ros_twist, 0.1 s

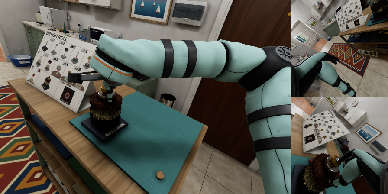R 602 -182 1032, 24 -10 -97, 89 -37 26, 35, tips 12 8 104, 13 76 105, 5 37 63. L 344 318 1100, 0 0 -100, -100 0 0, 81, tips 13 10 103, 18 -89 104, 3 -90 105. Base. Head -33 14. Camera 243 -51 1240, 70 -53 -48, -52 -84 17

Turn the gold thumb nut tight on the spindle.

right_twist: {linear: {x: -0.077, y: 0.053, z: 0.000}, angular: {x: -0.02, y: 0.01, z: 0.33}}
right_gripper: {position: 0.033}
right_thumb: {thumb_x: 0.000, thumb_y: 0.000, thumb_z: 0.000}
right_index: {index_x: -0.005, index_y: -0.012, index_z: -0.002}
right_middle: {middle_x: 0.000, middle_y: 0.000, middle_z: 0.000}
left_twist: {linear: {x: 0.000, y: 0.000, z: 0.000}, angular: {x: 0.00, y: 0.00, z: 0.00}}
left_gripper: {position: 0.081}
left_thumb: {thumb_x: 0.000, thumb_y: 0.000, thumb_z: 0.000}
left_index: {index_x: 0.000, index_y: 0.000, index_z: 0.000}
left_middle: {middle_x: 0.000, middle_y: 0.000, middle_z: 0.000}
cmd_vel: {linear: {x: 0.000, y: 0.000}, angular: {z: 0.00}}
head: {pan: 0.00, tilt: 0.00}
